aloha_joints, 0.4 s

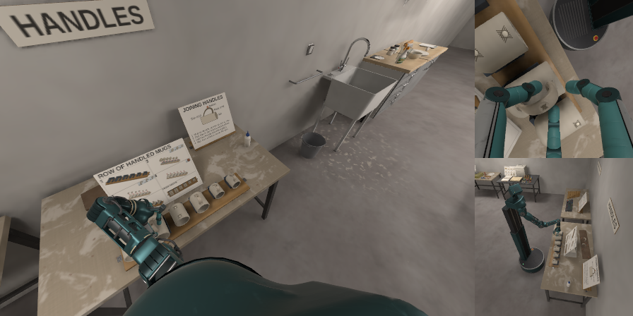R joints -32 33 70 -37 -105 -113, 479 190 135, -22 -6 -97, -66 74 10, 40, tips 0 -28 153, 25 14 153, -24 14 153. Torso joints 793. Base. Head -24 48. Camera 102 -32 866, 61 -27 -74, -41 -91 0
[-0.567, 0.577, 1.226, -0.642, -1.826, -1.973, 0.27, 0.000, -0.028, 0.153, 0.025, 0.014, 0.153, -0.024, 0.014, 0.153, 0.793, 0.000, 0.000, 0.000, -0.419, 0.839]

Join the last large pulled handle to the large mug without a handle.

[-0.541, 0.591, 1.349, -0.667, -1.919, -2.082, 0.27, 0.000, -0.028, 0.153, 0.025, 0.014, 0.152, -0.024, 0.014, 0.152, 0.793, 0.000, 0.000, 0.000, -0.418, 0.839]
